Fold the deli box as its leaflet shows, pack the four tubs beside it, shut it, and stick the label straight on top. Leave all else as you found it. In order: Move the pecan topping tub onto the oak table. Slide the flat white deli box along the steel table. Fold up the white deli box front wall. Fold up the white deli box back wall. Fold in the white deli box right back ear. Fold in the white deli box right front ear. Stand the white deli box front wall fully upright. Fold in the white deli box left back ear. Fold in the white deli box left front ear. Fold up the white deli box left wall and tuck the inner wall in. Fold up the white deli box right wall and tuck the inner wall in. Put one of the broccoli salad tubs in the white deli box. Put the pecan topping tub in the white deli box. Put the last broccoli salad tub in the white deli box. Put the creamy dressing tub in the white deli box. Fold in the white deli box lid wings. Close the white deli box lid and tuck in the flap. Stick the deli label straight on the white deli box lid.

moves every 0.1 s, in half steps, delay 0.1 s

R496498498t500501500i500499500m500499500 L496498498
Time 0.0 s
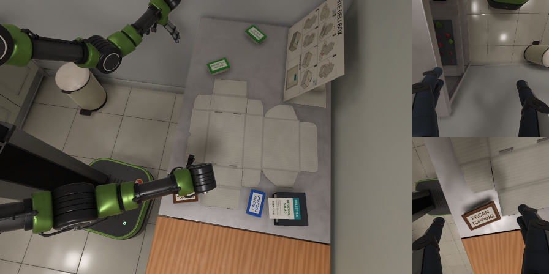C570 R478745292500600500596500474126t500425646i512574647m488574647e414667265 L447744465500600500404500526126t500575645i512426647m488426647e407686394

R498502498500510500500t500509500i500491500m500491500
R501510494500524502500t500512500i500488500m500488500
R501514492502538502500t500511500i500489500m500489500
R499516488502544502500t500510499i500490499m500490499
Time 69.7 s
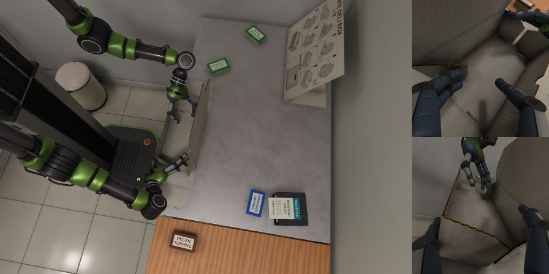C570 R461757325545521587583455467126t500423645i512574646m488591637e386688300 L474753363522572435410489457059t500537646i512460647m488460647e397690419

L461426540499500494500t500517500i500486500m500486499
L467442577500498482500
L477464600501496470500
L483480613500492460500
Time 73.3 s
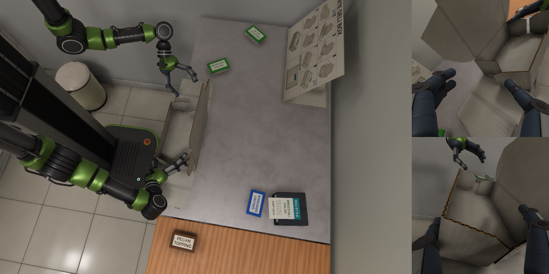C570 R461757325545521587583455468126t500423645i512574646m488591637e387688300 L474742397560535428426559467087t500553646i512448647m488448647e373693421

L478524532509522457500
L478524534509522457500
L478524534511520457500
L478526534511520457500
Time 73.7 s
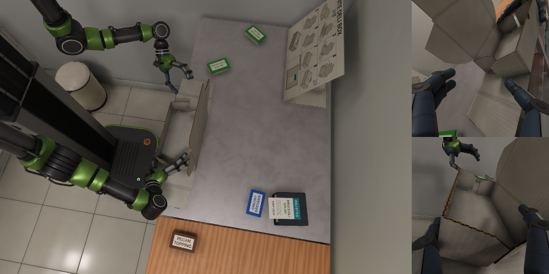C570 R461757325545521587583455468126t500423645i512574646m488591637e387688300 L470746402558523422440577478087t500553645i512448647m488448647e372693420

L478526534511520457500
L476528534513522457500
L476530534513522457500
L476530534515522457500
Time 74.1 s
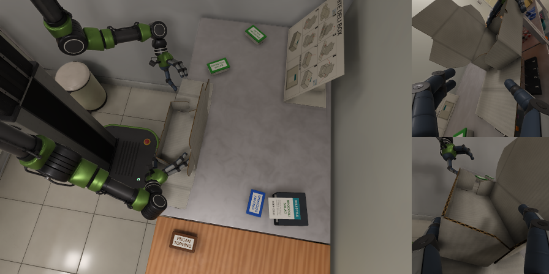C570 R461757325545521587583455468126t500423645i512574646m488591637e387688300 L466750408553514416460591490087t500553645i512448647m488448647e373693420

L478532534515522457500
L478532536515520459500
L478534536517520460500
L478534536517520460500
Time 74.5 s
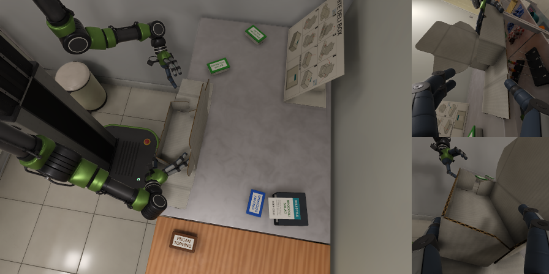C570 R461757325545521587583455468126t500423645i512574646m488591637e387688300 L462755414545509411482598501087t500553645i512448647m488448647e376693421

L478534534517522460500
L483528526513516469500
hold
hold
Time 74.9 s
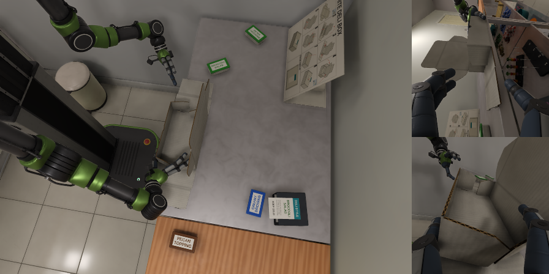C570 R461757325545521587583455468126t500423645i512574646m488591637e387688300 L459759418538508408501600509087t500553645i512448647m488448647e379693423

hold
hold
R497514506 L521502492
R499516508 L542504487
L558504484
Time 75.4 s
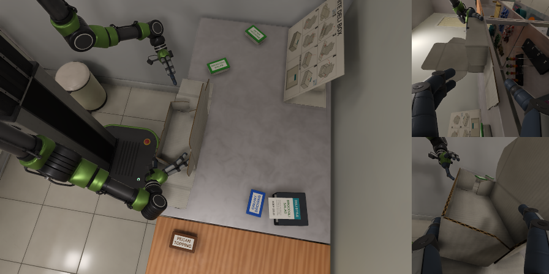C570 R461757325545521587583455468126t500423645i512574646m488591637e387688300 L459760418538508408503599510087t500553645i512448647m488448647e379693424

L562498485
L545476489502500502500
L527448493500500502500
L509430493496500502500
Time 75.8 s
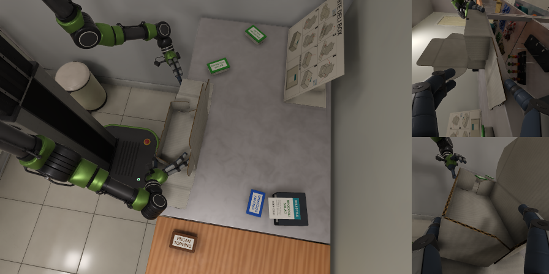C570 R461758325545521587583455468126t500423645i512574646m488591637e387688300 L468759416538508408502599510087t500553645i512448647m488448647e384692427

L501422488492500503500
R497514506 L502422482488500503500
L503424476486500502500
L506428466484500502500
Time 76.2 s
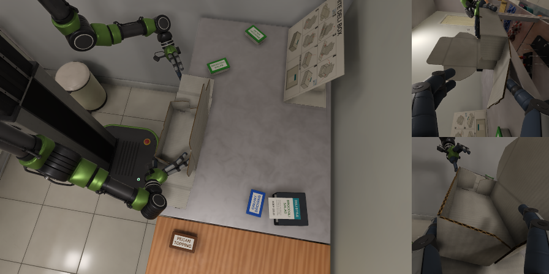C570 R461758325546521586583455467126t500423645i512574646m488592636e387688300 L469745414538505408501600506089t500554645i512448647m488448647e379693423

L508436461481500504500
L507456469
hold
L503492492t500498501
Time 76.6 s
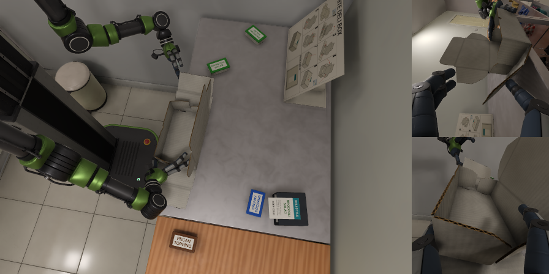C570 R461758325546521586583455467126t500423645i512574646m488593635e387688300 L469735409538499407499600498089t500554645i512448647m488448647e377693422

hold
hold
Lt500498500
Lt500498500
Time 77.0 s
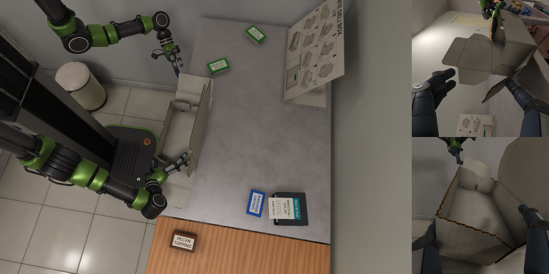C570 R461758325546521586583455467126t500423645i512574646m488593635e387688300 L469735409538498407499600497088t500554646i512448647m488448647e376693422

hold
L504500496
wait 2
L504502498
Lt500498500
hold
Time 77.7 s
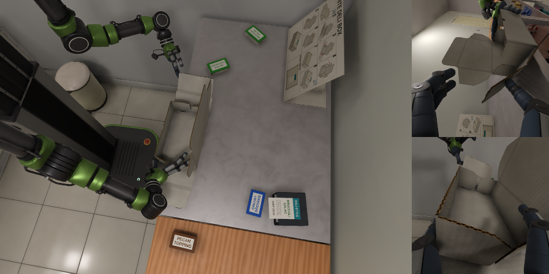C570 R461758325546521586583455467126t500423645i512574646m488593635e387688300 L470735408538498407499600497088t500553646i512448647m488448647e377693422

Lt500498499
L509494487496502502500t500499499
L520484466488502503500
L526482445479504504500
L526486430475502505500
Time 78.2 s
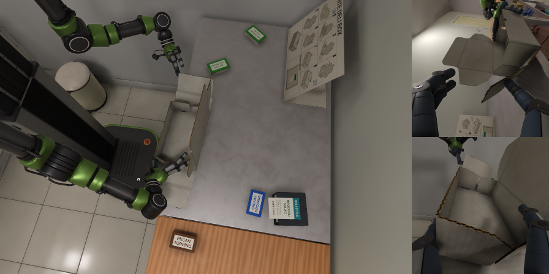C570 R461758325546521586583455467126t500423645i512574646m488593636e387688300 L471733405537495407498600493087t500552645i512448647m488448647e378693422

L519498424471502507500
L511512423467500508500t500500501
L508532430467500508500
L506552448469500507500t500501501
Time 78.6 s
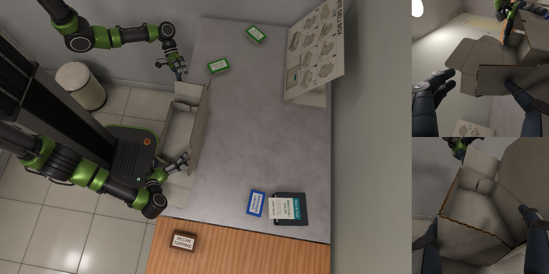C570 R461758326545521586583455467126t500423645i512574646m488593636e387688300 L474732395536482408495598479086t500552645i512448647m488448647e380693423

L504568464
L503578476498500502500t500503500
L500568482508500499500t500506500
Lt500507500
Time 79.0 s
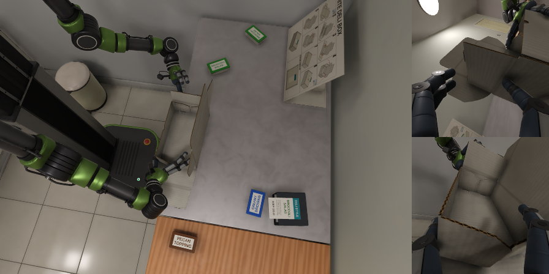C570 R461758326545522587583455468126t500423645i512574646m488592636e387688300 L475742388537472412492594467083t500548646i512448647m488448647e387692425

L497522490t500508500
Lt500509499
Lt500511499
Lt500511499
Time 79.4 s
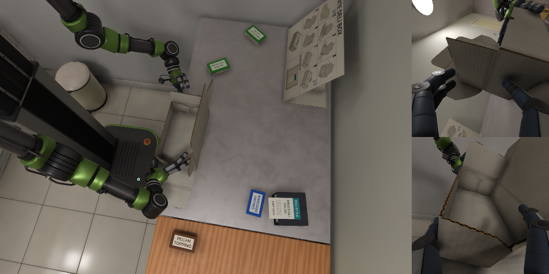C570 R461758326545522587583455468126t500423645i512574646m488592636e387688300 L475747388537475410493595470083t500548646i512448647m488448647e390692425

L499502492502500500500t500506500i500502500m500502500
L498500486514502498500t500498500
L496498479529504495500t500491500i500505500m500506500
L495498475539506490500t500483498i500511500m500512500
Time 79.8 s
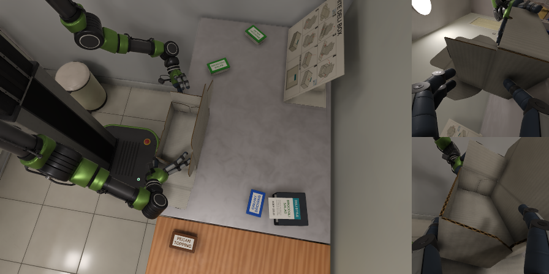C570 R461758325545522587583455468126t500423645i512574646m488592636e387688300 L474747387536479409494597475082t500549646i512449647m488449647e387692424

L493496475545506489500t500481497i500514499m500515499
L493496475547506489500t500505500i500501500m500501500
L494496477547506489500t500512501i500497500
L496498477547506489500t500518502i500494500
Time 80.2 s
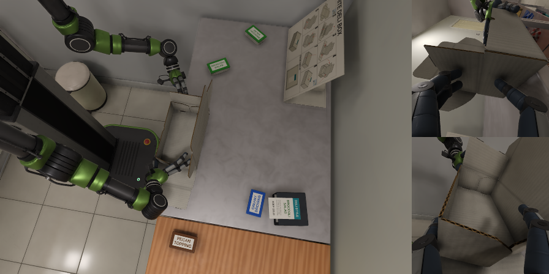C570 R461758325545521587583455468126t500423645i512574646m488593636e387688300 L473748383533498406499600497055t500533644i512460647m488461646e380693422

L497498473547506489500t500515501i500495500
L497500473547506489500
L497500475549506491500i500499500
L496502479551506492500t500489500i500508500m500506500
